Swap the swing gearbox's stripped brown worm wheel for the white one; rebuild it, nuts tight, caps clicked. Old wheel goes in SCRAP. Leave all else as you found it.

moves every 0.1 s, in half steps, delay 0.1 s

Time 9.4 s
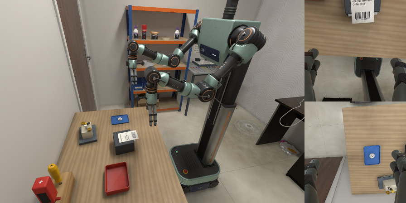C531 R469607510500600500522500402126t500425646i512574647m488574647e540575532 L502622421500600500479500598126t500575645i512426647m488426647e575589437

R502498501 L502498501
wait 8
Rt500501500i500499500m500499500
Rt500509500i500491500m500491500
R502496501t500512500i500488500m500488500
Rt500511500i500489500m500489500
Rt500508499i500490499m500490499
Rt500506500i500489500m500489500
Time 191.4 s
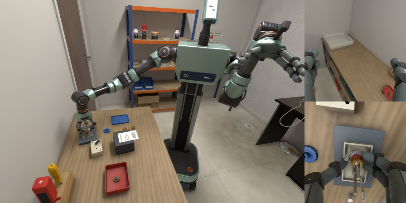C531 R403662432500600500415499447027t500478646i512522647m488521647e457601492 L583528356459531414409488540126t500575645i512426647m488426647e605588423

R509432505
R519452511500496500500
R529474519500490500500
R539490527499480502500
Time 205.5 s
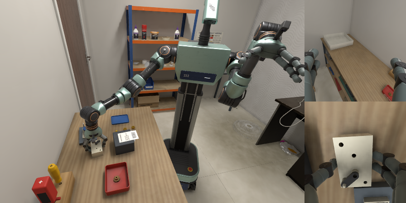C531 R425672405500600500407500463058t500462646i512537647m488537647e472605470 L583528356459531414409488540126t500575645i512426647m488426647e605588423

Rt500500499i500495500m500499500
Rt500504499i500498499m500497499
Rt500510498i500494499m500493499
Rt500516497i500491498m500489498
Ri500490498
Rt500515497i500488498m500488498
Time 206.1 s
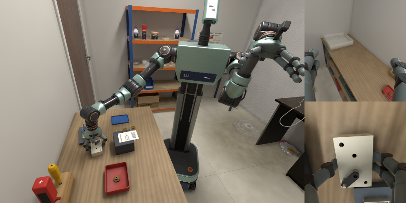C531 R425672405500600500407500463053t500464645i512535646m488535647e472605470 L583528356459531414409488540126t500575645i512426647m488426647e605588423

hold
hold
R504488501
R501476504
R493454514
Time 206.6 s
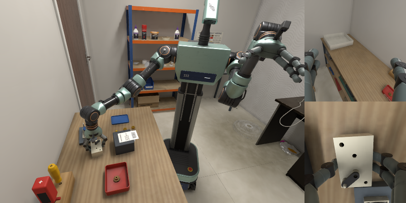C531 R425670405500600500407500463053t500464645i512534646m488534647e472605471 L583528356459531414409488540126t500575645i512426647m488426647e605588423

R484432526
R473420539
R468418548
R461420554
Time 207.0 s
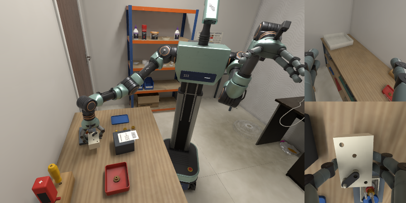C531 R420655412499600499407499463053t500464645i512534646m488534647e465604478 L583528356459531414409488540126t500575645i512426647m488426647e605588423

R458426559
R453442566501502498500
R448458573
R448482573
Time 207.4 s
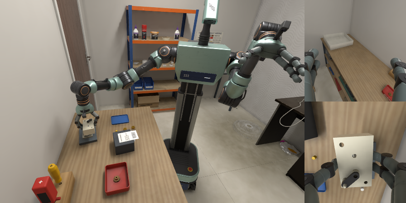C531 R409643426500600500407500464053t500464645i512534646m488534647e457598489 L583528356459531414409488540126t500575645i512426647m488426647e605588423

R453500566
R465516549
R481522529
R493514514
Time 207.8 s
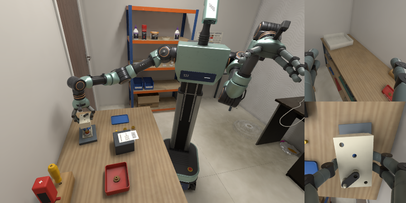C531 R401646436500600500407500464053t500464645i512534646m488534647e453595496 L583528357459531414409488540126t500575645i512426647m488426647e605588423

hold
hold
hold
R501516503499498502500
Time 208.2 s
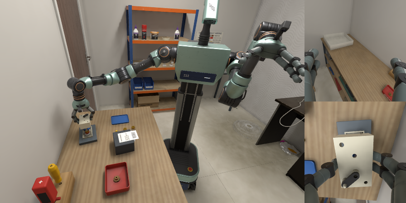C531 R401646436500600500407500464053t500464645i512534646m488534647e453595497 L583528356459531414409488540126t500575645i512426647m488426647e605588423

R502534501499498504500
R504542501501498504500
R504534501
R504520501
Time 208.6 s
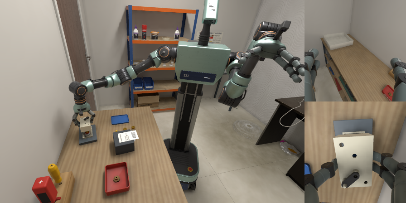C531 R401655436498600500407498462053t500464645i512534646m488534647e455598496 L583528356459531414409488540126t500575645i512426647m488426647e605588423

R503504503
hold
hold
R504498501
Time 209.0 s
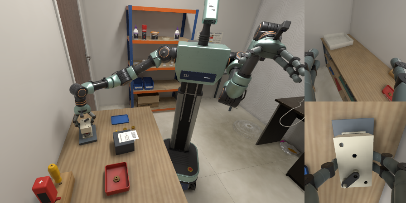C531 R401655436498600500407498462053t500464645i512534646m488534647e455598496 L583528356459531414409488540126t500575645i512426647m488426647e605588423

R504502501
R502506501
R501506503
R503506503
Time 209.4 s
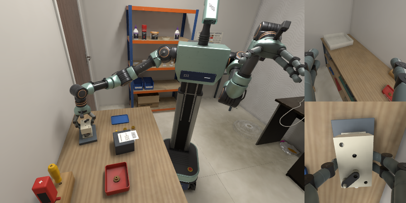C531 R401657436498600500407498462053t500464645i512534646m488534647e455599496 L583528356459531414409488540126t500575645i512426647m488426647e605588423

R503506503
R504506501
R504506501
R504506501
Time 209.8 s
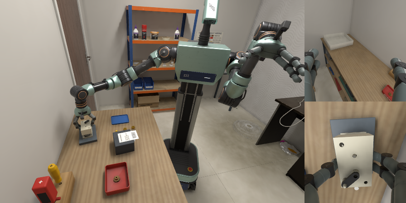C531 R401659436498600500407498463053t500464645i512534646m488534647e456600495 L583528356459531414409488540126t500575645i512426647m488426647e605588423

R503506503
R501506503
R501506503
R504504501
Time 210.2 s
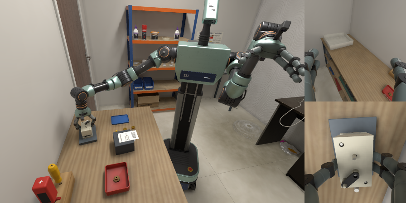C531 R400661436498600500407498462053t500464645i512534646m488534647e456600495 L583528356459531414409488540126t500575645i512426647m488426647e605588423

R504502501
hold
hold
hold
R503502503
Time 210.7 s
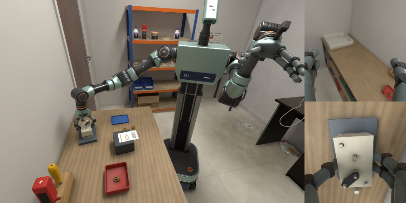C531 R401662436498600500407498462053t500464645i512534646m488534647e456600495 L583528356459531414409488540126t500575645i512426647m488426647e605588423

R503508503
R503508503
hold
hold
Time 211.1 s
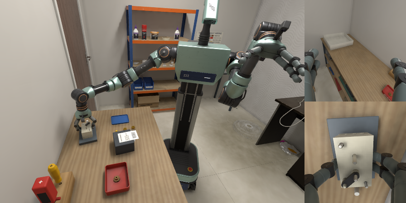C531 R401664436498600500407498462053t500464645i512534646m488534647e457601494 L583528356459531414409488540126t500575645i512426647m488426647e605588423

hold
Rt500508499i500494499m500494499
Rt500500499i500499500m500499500
Rt500498500i500502500m500502500
Rt500498500i500503500m500503500
Rt500497500i500504500m500504500
Rt500497500i500504500m500504500
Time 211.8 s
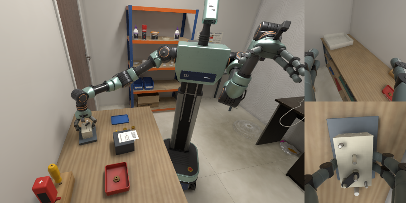C531 R401664436498600500407498462059t500461645i512537646m488537647e457601494 L583528356459531414409488540126t500575645i512426647m488426647e605588423

hold
Rm500502500
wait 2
R504484501
R504462501
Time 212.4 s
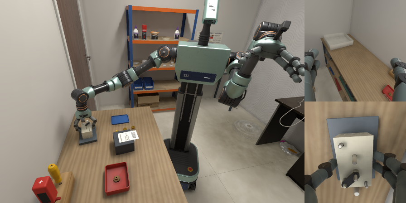C531 R401663436498600500407498462064t500459645i512540646m488540647e457601495 L583528356459531414409488540126t500575645i512426647m488426647e605588423

R501446503
R503444503
R503456503
hold
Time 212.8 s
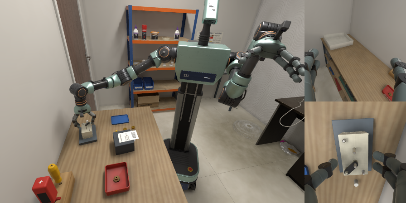C531 R401653436498600500407498462064t500459645i512540646m488540647e454598497 L583528356459531414409488540126t500575645i512426647m488426647e605588423

R504492501
hold
hold
hold
R516488504498496499500t500504500i500496500m500496500
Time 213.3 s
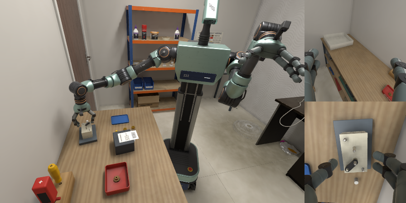C531 R401652436498600500407498462064t500459645i512540646m488540647e454597497 L583528356459531414409488540126t500575645i512426647m488426647e605588423

R533480503498492499500t500512500i500488500m500488500
R549484505500480500500m500488500
R562494505502468501500t500512500i500488500m500488500
R573502505502462501500t500501500i500499500m500498500
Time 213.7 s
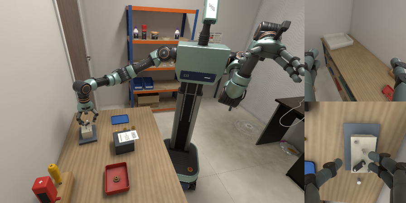C531 R409650436498600499413498450041t500471645i512528646m488529647e453598504 L583528356459531414409488540126t500575645i512426647m488426647e605588423

R579506505501462498500t500506499i500496499m500495499
R583508506501462498500t500504500i500496500m500495500
R582508508501462498500
R581510512501462498500t500502501i500496501
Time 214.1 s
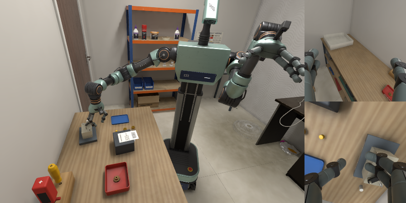C531 R426652437498600500430498428031t500476645i512524646m488523647e453598513 L583528356459531414409488540126t500575645i512426647m488426647e605588423

R579512516501462498500t500504499i500497499m500497499
R577514521501462498500t500501500i500499500m500499500
R576516525501462498500
R575516529501462498500
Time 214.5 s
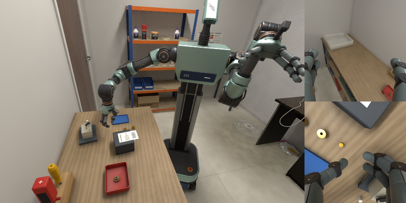C531 R442656441498600500453499412027t500478645i512522646m488522647e452596520 L583528356459531414409488540126t500575645i512426647m488426647e605588423

R576518531501464498500
R572520536500464500500
R572524541500462500500
R571524545501462498500
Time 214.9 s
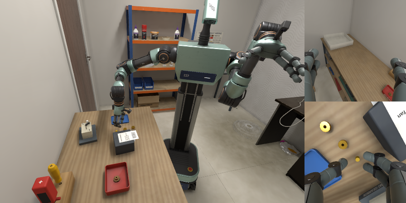C531 R457661448498600500478499402028t500477645i512522646m488522647e451592527 L583528356459531414409488540126t500575645i512426647m488426647e605588423

R569522544501462498500
R561522539501464498500
R552522532501466498500
R540526525500478500500
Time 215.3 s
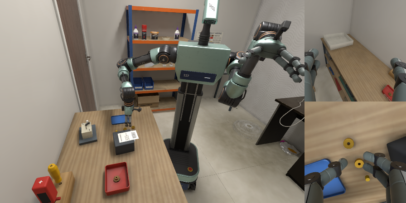C531 R470666455499600500504500400028t500477645i512522646m488522647e452592532 L583528356459531414409488540126t500575645i512426647m488426647e605588423

R527528518500490500500
R517520512
hold
hold
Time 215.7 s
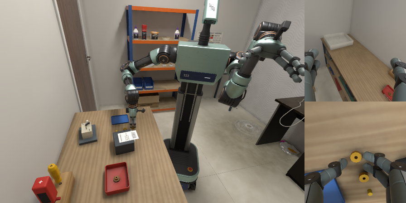C531 R473670458500600500509500400028t500477645i512522646m488522647e457598535 L583528356459531414409488540126t500575645i512426647m488426647e605588423

hold
hold
hold
R500498500
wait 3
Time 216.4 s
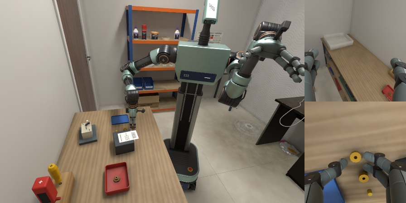C531 R473670457500600500509500400028t500477645i512522646m488522647e457599534 L583528356459531414409488540126t500575645i512426647m488426647e605588423

R501508503
R503520503
R503524503
R501520503
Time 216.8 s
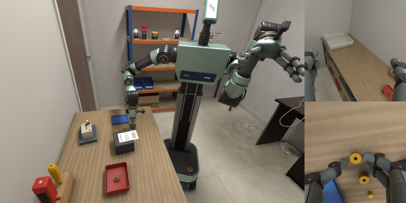C531 R473673458500600500509500400028t500477645i512522646m488522647e461604536 L583528356459531414409488540126t500575645i512426647m488426647e605588423

R501512503
hold
hold
hold
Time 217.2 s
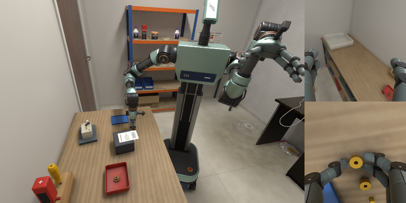C531 R473676458500600500509500400028t500477645i512522646m488522647e462606536 L583528356459531414409488540126t500575645i512426647m488426647e605588423

Rt500504500i500496500m500495500
hold
Rt500504500i500495500m500495500
Rt500504500i500495500m500495500
Rt500502500m500495500
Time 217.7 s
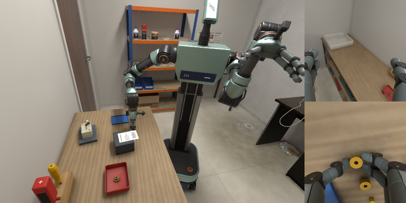C531 R473676458500600500509500400019t500481645i512518646m488517647e462606536 L583528356459531414409488540126t500575645i512426647m488426647e605588423

Rt500499500i500495500m500499500
Rt500503499i500498499m500497499
Rt500508497i500496498m500494497
Rt500512496i500494498m500492497
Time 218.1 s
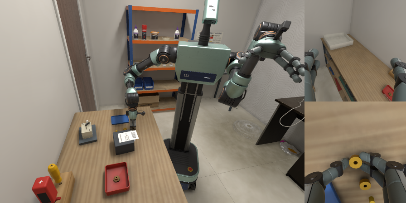C531 R473676458500600500509500400018t500481645i512516646m488516647e462606536 L583528356459531414409488540126t500575645i512426647m488426647e605588423

Ri500494498
Rt500511496i500493497m500492497
hold
hold
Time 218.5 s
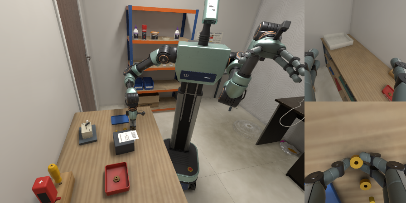C531 R473676458500600500509500400015t500483645i512516646m488515646e462606536 L583528356459531414409488540126t500575645i512426647m488426647e605588423

R502488501
R500478500
R482466496500502500500
R460458488500504500500
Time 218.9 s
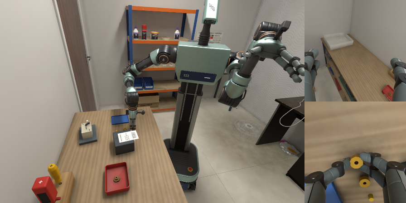C531 R472672457500600500508500400015t500483645i512516646m488515646e458601535 L584528356459531414409488540126t500575645i512426647m488426647e605588423

R434456476500506500500
R417458470500510500500
R406460466500510500500
R405462468500510500500
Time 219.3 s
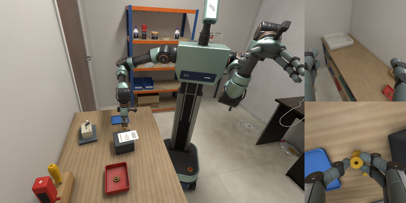C531 R455664451500600500502500400015t500483645i512516646m488515646e449586528 L583528356459531414409488540126t500575645i512426647m488426647e605588423

R409464470498510499500
R405462470499512502500
R406466473499512502500
R403466474499512502500
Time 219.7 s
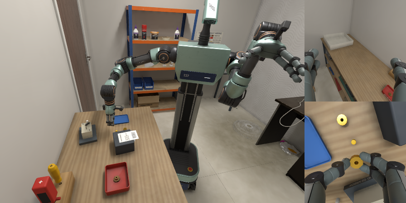C531 R435657444500600500494500400015t500483645i512516646m488515646e450589522 L583528356459531414409488540126t500575645i512426647m488426647e605588423

R404470478499510502500
R402472484499510502500
R400476494499508502500
R401480505501506503500
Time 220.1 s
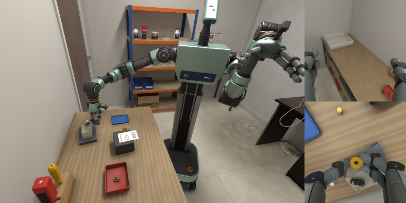C531 R413651440501600499487499401015t500483645i512516646m488515646e451595511 L583528356459531414409488540126t500575645i512426647m488426647e605588423

R404488512501506503500
R415498518501506504500
R437508516
R462516512
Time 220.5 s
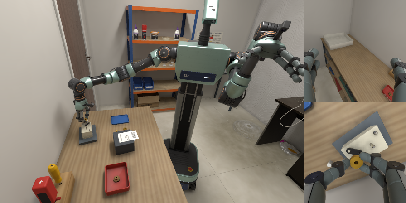C531 R396651443500600499483500401015t500483645i512516646m488515646e452594500 L583528356459531414409488540126t500575645i512426647m488426647e605588423

R483512507499502502500
hold
R501496503501500503500
hold
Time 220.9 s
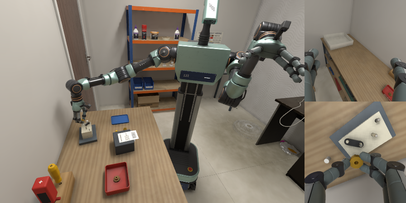C531 R393653443500600500483500402015t500483645i512516646m488515646e452594498 L583528356459531414409488540126t500575645i512426647m488426647e605588423

R503496503
hold
R503502503499500502500
R502506505499500504500
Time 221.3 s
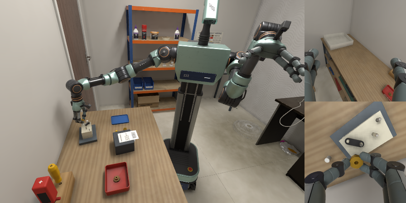C531 R393653444499600500483500401015t500483645i512516646m488515646e452594498 L583528356459531414409488540126t500575645i512426647m488426647e605588423

R504508506500500506500
R503504503
R504506501
R502506501
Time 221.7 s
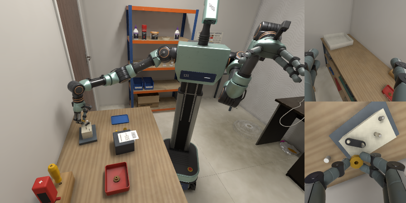C531 R393656444496600500483499401015t500483645i512516646m488515646e453595500 L583528357459531414409488540126t500575645i512426647m488426647e605588423

R504506501
R503504503
R503504503m500494498
hold
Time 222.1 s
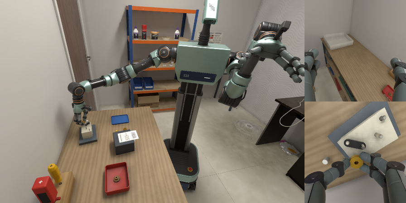C531 R393657444497600500483499401015t500484645i512516646m488515646e453596499 L583528356459531414409488540126t500575645i512426647m488426647e605588423

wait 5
R503496503
hold
hold
R505498504500536500500
R505498504498570499500
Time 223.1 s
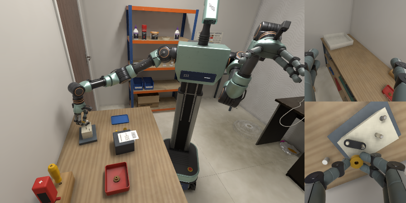C531 R393657444497600500481499402015t500484645i512516646m488515646e453596499 L583528356459531414409488540126t500575645i512426647m488426647e605588423

R506498502498586499500
R506498502500586500500
R506498502500586500500
R506498502500578500500
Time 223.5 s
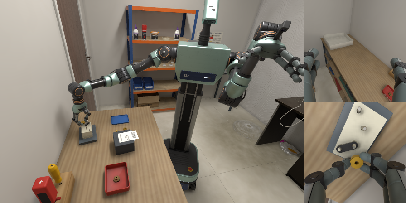C531 R393657444497600501428499431015t500484645i512516646m488515646e453596498 L583528356459531414409488540126t500575645i512426647m488426647e605588423

R503498503500548500500
R503498503500518500500
hold
hold
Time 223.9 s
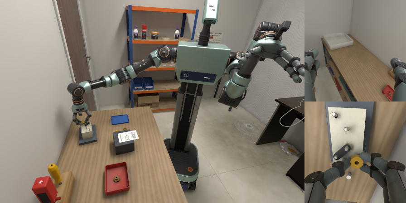C531 R394658444498600502411499455015t500484645i512516646m488515646e454596497 L584528356459531414409488540126t500575645i512426647m488426647e605588423

Rt500507497i500494498m500495498
Rt500502499i500498499m500498499
Rt500499500i500501500m500501500
Rt500498500i500502500m500502500
Rt500497500i500503500m500503500
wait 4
